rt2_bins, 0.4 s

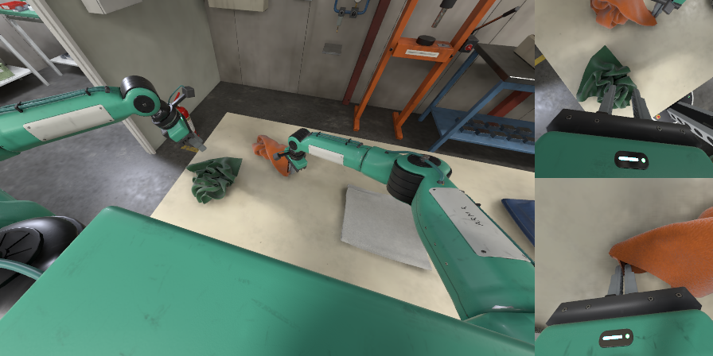R 657 67 816, 6 5 -100, 68 73 8, 5. L 477 370 1068, 29 -27 -92, -68 -73 0, 30. Base. Head 17 54. Camera 124 24 1491, 55 17 -82, 30 -95 0

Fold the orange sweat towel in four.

0 132 131 165 121 136 126 255 128 128 128 128 128 128 185 128 128 128 128 128
